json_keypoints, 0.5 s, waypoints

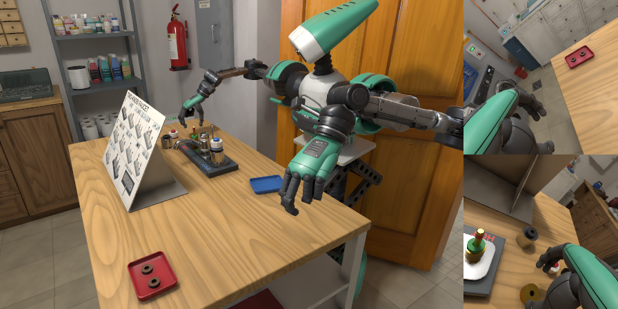R 444 -392 77, 1 1 -100, 94 -34 0, 54, tips 15 12 125, 24 81 125, 6 81 125, -10 40 66, -21 39 60. L 545 428 171, 0 0 -100, -98 -21 0, 40, tips 14 -19 124, 24 -74 125, 7 -74 125, -10 -40 66, -21 -39 59. Base. Camera 904 801 519, -43 -79 -43, -87 49 -3
{"right": {"points": [443.2, -393.1, 196.7, 409.4, -379.3, 76.5, 478.9, -404.1, 76.8], "thumb": [14.6, 12.2, 124.7], "index": [24.0, 80.7, 125.5], "middle": [6.3, 81.3, 125.4], "ring": [-9.7, 40.0, 65.8], "little": [-21.0, 39.2, 59.5]}, "left": {"points": [544.4, 428.9, 290.8, 515.4, 422.1, 170.8, 574.3, 434.7, 170.9], "thumb": [14.5, -19.2, 124.3], "index": [23.6, -74.4, 125.0], "middle": [6.7, -74.4, 125.5], "ring": [-10.3, -40.5, 66.1], "little": [-21.1, -39.5, 59.4]}, "base": [0.0, 0.0, 0.000]}

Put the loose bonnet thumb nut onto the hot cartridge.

{"right": {"points": [435.1, -414.6, 174.9, 401.4, -400.7, 54.8, 470.8, -426.0, 55.1], "thumb": [14.7, 12.2, 124.8], "index": [23.9, 80.9, 125.5], "middle": [6.2, 81.3, 125.3], "ring": [-9.8, 40.0, 65.3], "little": [-21.0, 39.3, 59.0]}, "left": {"points": [544.4, 428.6, 290.9, 515.4, 422.1, 170.8, 574.3, 434.6, 171.0], "thumb": [14.6, -19.0, 124.4], "index": [23.5, -74.5, 125.0], "middle": [6.7, -74.4, 125.4], "ring": [-10.4, -40.7, 65.3], "little": [-21.5, -39.6, 58.9]}, "base": [0.3, -0.1, -0.001]}
